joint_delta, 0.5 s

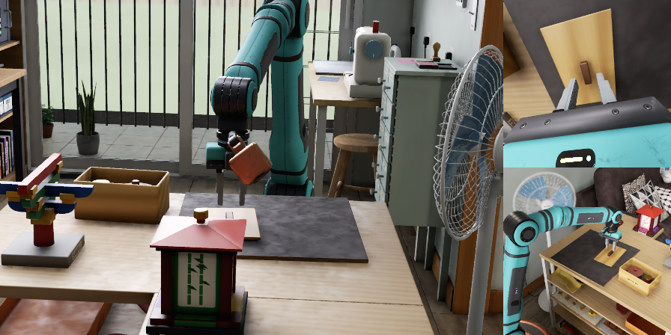R joints -2 13 96 0 72 -17, 773 20 73, 0 -1 -100, -33 95 -1, 35. Camera 2402 487 613, -93 -24 -27, -26 97 3

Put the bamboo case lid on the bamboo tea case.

R501501504505495502500
